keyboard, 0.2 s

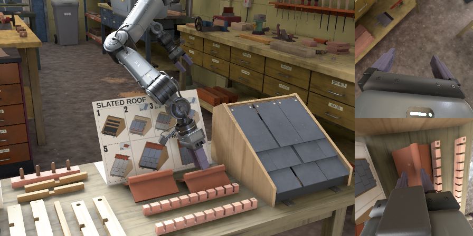R 87 601 1189, 39 92 -11, 41 -28 -87, 36. L 64 531 2348, 66 74 -12, -44 25 -86, 94. Base. Camera 671, 0 35 94, 100 -1 0

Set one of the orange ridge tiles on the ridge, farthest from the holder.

R> d1 f12 s2 x1
